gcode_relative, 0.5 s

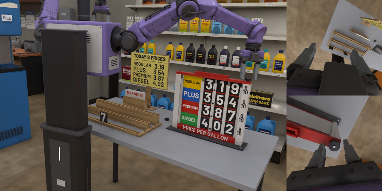R 231 -778 355, 0 0 -100, 30 -95 0, 47. L 530 179 563, 0 0 -100, 0 -100 0, 94. Base. Camera -1044 -726 558, 91 33 -26, 36 -93 4

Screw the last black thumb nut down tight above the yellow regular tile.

T1 G91 G1 X-0.1 Y0.3 Z26.6
